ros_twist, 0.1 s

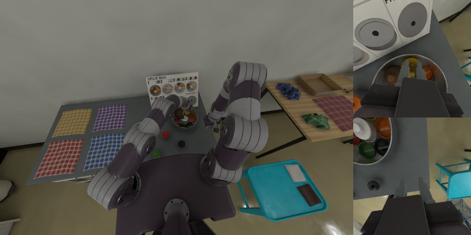R 339 -295 953, 1 0 -100, -1 -100 0, 34. L 557 -200 886, 35 -28 -90, -62 -78 0, 18. Base. Head -10 58. Camera 11 -14 1674, 52 -9 -85, -17 -99 0

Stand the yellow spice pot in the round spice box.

right_twist: {linear: {x: 0.000, y: 0.000, z: 0.000}, angular: {x: 0.00, y: 0.00, z: 0.00}}
right_gripper: {position: 0.034}
left_twist: {linear: {x: -0.003, y: -0.002, z: -0.028}, angular: {x: 0.00, y: 0.00, z: 0.00}}
left_gripper: {position: 0.011}
cmd_vel: {linear: {x: 0.000, y: 0.000}, angular: {z: 0.00}}
head: {pan: 0.00, tilt: 0.00}
